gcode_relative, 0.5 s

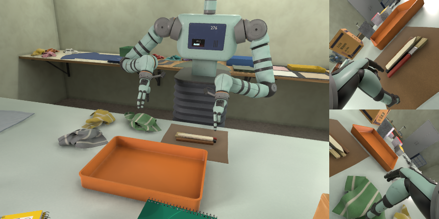R 373 -241 118, 0 -1 -100, 100 0 0, 81, tips 13 -10 103, 18 89 104, 3 90 105. L 373 97 56, 1 -1 -100, -100 -1 -1, 47, tips 13 1 104, 12 -81 105, 5 -36 62. Base. Camera 1283 77 470, -90 -22 -37, -25 97 3

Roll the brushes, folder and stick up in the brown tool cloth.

T1 G91 G1 X0.4 Y0.2 Z-0.3
T2 G91 G1 X-16.7 Y19.3 Z1.1 A0.4 B0.2 C-0.5 S48.1
